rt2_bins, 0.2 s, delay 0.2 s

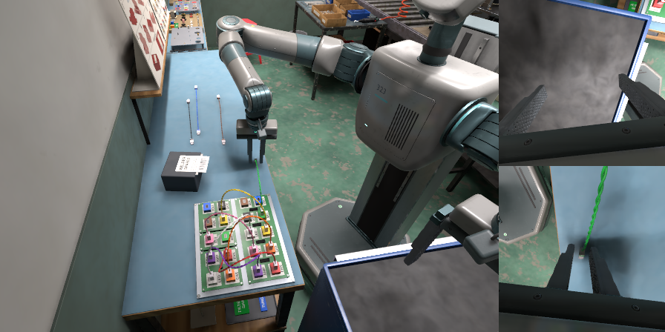R 441 -236 828, -3 -7 -100, 88 -48 1, 27. L 452 399 1063, 0 0 -100, 0 -100 0, 128. Base. Camera 805 403 1509, -33 -63 -70, -88 47 -1

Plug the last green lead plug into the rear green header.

0 128 128 128 128 128 128 255 128 128 128 128 128 128 0 128 128 128
